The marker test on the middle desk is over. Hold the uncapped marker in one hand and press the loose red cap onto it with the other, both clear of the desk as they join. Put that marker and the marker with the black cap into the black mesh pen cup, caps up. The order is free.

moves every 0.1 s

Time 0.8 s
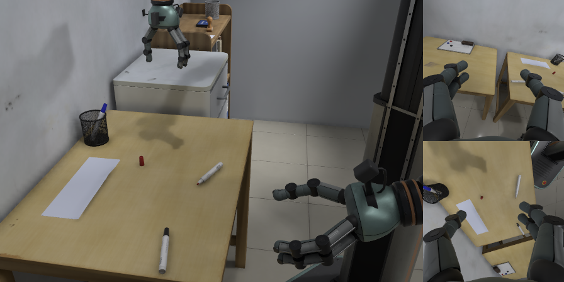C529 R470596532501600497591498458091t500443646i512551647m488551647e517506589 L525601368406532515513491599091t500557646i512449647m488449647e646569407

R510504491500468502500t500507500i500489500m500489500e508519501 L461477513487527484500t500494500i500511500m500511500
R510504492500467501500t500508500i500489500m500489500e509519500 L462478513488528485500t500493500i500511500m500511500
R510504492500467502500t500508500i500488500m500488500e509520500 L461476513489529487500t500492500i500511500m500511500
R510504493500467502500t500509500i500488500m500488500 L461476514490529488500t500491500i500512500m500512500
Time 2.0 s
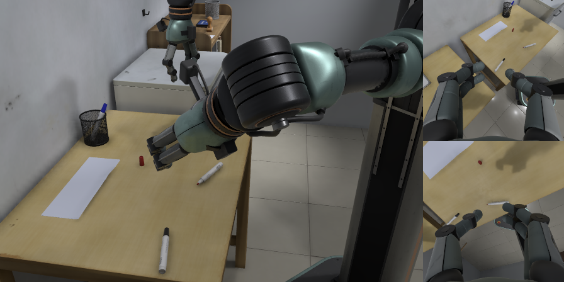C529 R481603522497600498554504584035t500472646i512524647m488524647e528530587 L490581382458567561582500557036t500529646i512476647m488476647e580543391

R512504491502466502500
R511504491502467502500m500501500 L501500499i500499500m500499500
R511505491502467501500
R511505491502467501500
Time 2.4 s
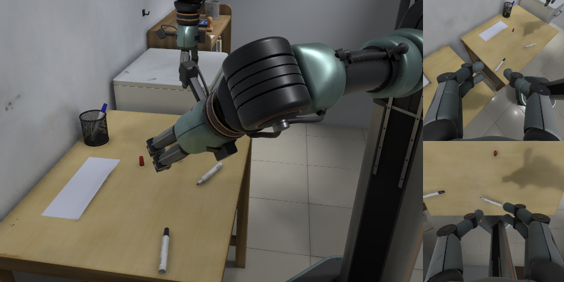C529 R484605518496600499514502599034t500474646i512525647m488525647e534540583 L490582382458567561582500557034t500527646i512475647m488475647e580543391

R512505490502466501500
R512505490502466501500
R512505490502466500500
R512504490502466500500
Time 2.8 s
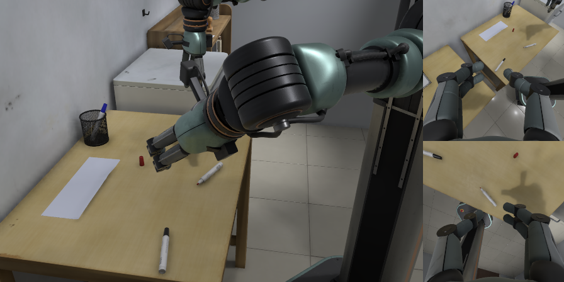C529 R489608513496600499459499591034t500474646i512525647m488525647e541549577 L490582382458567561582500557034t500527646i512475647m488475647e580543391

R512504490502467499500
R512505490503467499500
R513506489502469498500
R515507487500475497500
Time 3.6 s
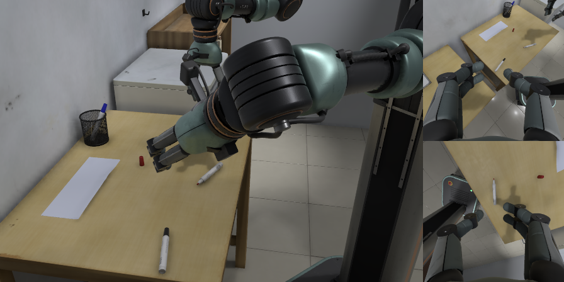C529 R497612506500600500416500554034t500474646i512525647m488525647e551562564 L490582382458567561582500557034t500527646i512475647m488475647e580543391

hold
hold
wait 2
R502498500 L503498501
L503497501
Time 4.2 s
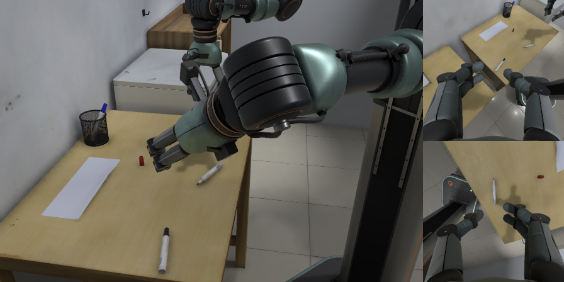C529 R497612506500600500416500554034t500474646i512525647m488525647e551562564 L490581382458567561582500557034t500527646i512475647m488475647e580544391

R502498501
L502499500
hold
hold
R501501500 L501501500
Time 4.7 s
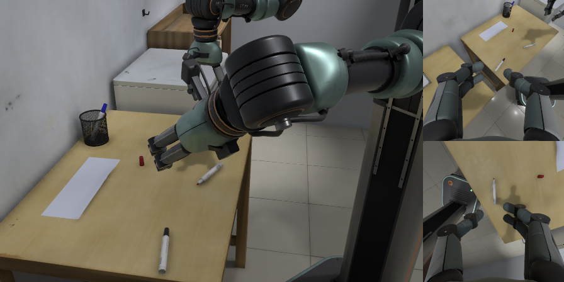C529 R497612507500600500416500554034t500474646i512525647m488525647e551561565 L490581382458567561582500557034t500527646i512475647m488475647e581544392

R501506500e500508497 L502505500e499505500
R501511500e500514497 L502511500e499512500
R501516500e499520498 L502516500e499517500
R501520500e500522498 L501520500e499519500
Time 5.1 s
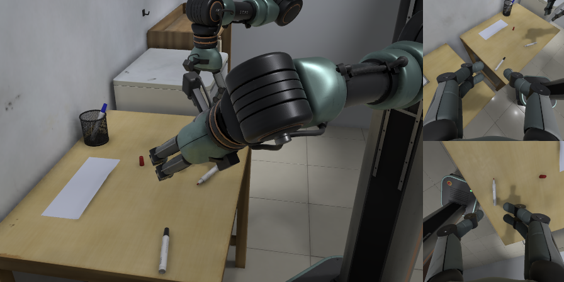C529 R497616507500600500416500554034t500474646i512525647m488525647e552566564 L490585382458567561582500557034t500527646i512475647m488475647e581549391

R501524500e502524497 L501524501e499520500
R501525500e503524496 L501525501e499520500
R502522501e501522497 L501522500e499519500
R502520501e500522498 L501520500e499519500
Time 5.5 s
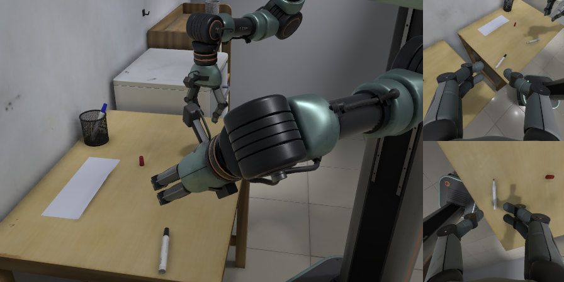C529 R497628506500600500416500554034t500474646i512525647m488525647e552576564 L490597382458567561582500557034t500527646i512475647m488475647e581558392

R501519500e500522498 L502519500e499520500
R500518500e499522498 L502518500e499520500
R501519500e499522498 L501519500e499520500
R501521500e500522498 L501520500e499520500
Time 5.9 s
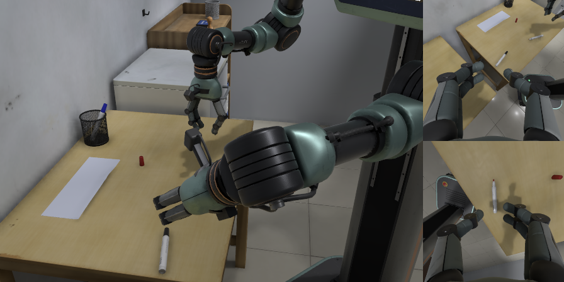C529 R497637506500600500416500554034t500474646i512525647m488525647e552585564 L490606382458567561582500557034t500527646i512475647m488475647e581567391

R501520500e500522498 L501519501e499520500
R501519501e500521499 L502519501e499520500
R501520501e500522498 L502520500e499520500
R501520500e500522498 L501520500e499519499
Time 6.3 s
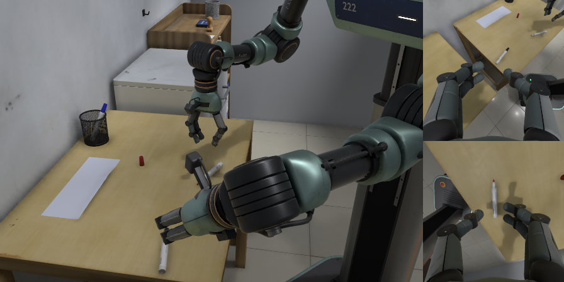C529 R497646507500600500416500554034t500474646i512525647m488525647e552594564 L490615382458567561582500557034t500527646i512475647m488475647e581576392

R501520500e500522498 L501520500e499519500
R501519500e500521498 L501519500e499519500
R501519500e500521498 L501519500e499519500
R501519500e500522498 L501519500e499520500
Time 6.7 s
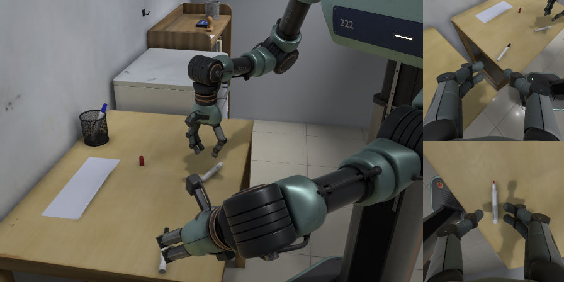C529 R497655506500600500416500554034t500474646i512525647m488525647e552603564 L490624382458567561582500557034t500527646i512475647m488475647e581585391

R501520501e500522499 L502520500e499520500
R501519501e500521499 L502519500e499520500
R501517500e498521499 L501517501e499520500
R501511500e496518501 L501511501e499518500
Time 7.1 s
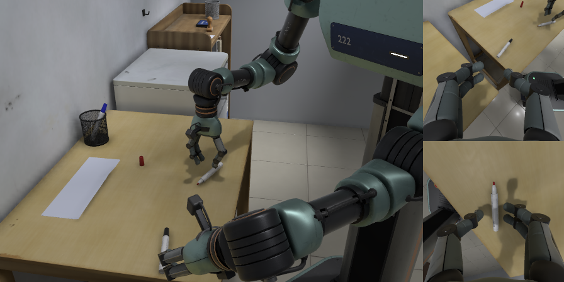C529 R497663506500600500416500554034t500474646i512525647m488525647e552612564 L490632382458567561582500557034t500527646i512475647m488475647e581594391

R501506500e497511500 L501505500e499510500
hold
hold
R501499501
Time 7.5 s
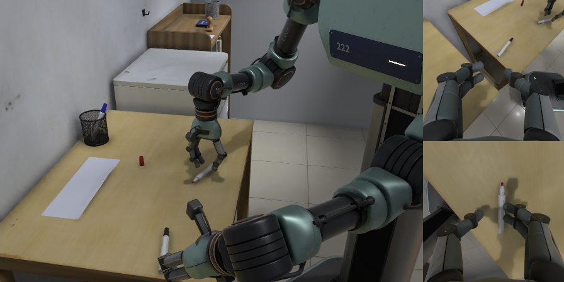C529 R497665506500600500416500554034t500474646i512525647m488525647e551615565 L490634382458567561582500557034t500527646i512475647m488475647e581597391

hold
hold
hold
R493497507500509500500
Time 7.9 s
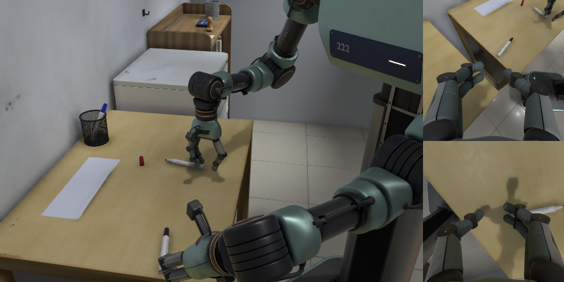C529 R497665507500600500416500554034t500474646i512525647m488525647e551614565 L490634382458567561582500557034t500527646i512475647m488475647e581597391

R484493514500519500500
R479492518500527500500
R480492519500532500500
R480492518501534500500
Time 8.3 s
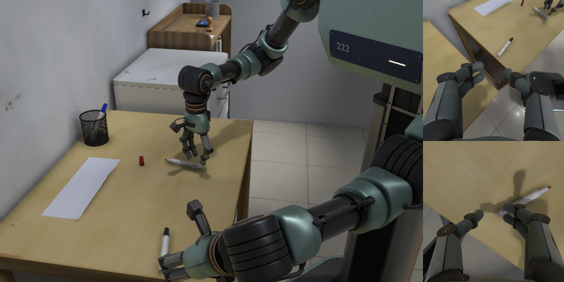C529 R489662513500600500441500580034t500474646i512525647m488525647e541605574 L490634382458567561582500557034t500527646i512475647m488475647e581597391

R481493517501534500500
R480493517500535501500
R480495518500534501500
R480498519500534500500
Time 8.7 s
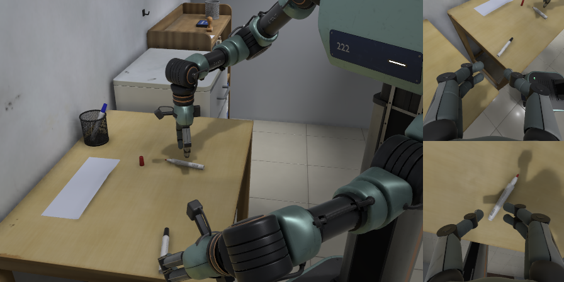C529 R480660521500600500487500599034t500474646i512525647m488525647e533595580 L490634382458567561582500557034t500527646i512475647m488475647e581597391

R480502518500532500500
R485510513500522501500
R491517508500511501500
R497513504
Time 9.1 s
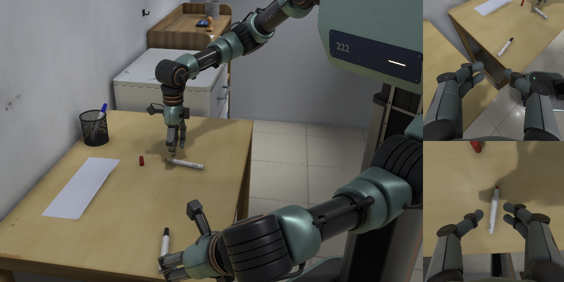C529 R473664527500600500521500598034t500474646i512525647m488525647e531594580 L490634382458567561582500557034t500527646i512475647m488475647e581597391

R500505501
hold
R502499500500500500500
hold
Rt500501500i500499500m500499500
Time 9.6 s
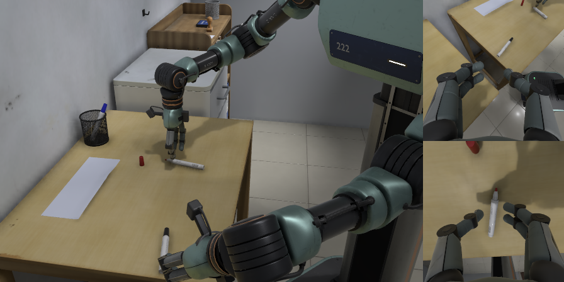C529 R473666527500600500521500598034t500474646i512525647m488525647e532595579 L490634382458567561582500557034t500527646i512475647m488475647e581597391

R502501500500501500500t500505499i500496499m500497499
R502503500500502500500t500503500i500498500m500498500
R502504500500503500500t500505499i500496499m500496499
R502504500500504501500t500499500i500500501m500499500
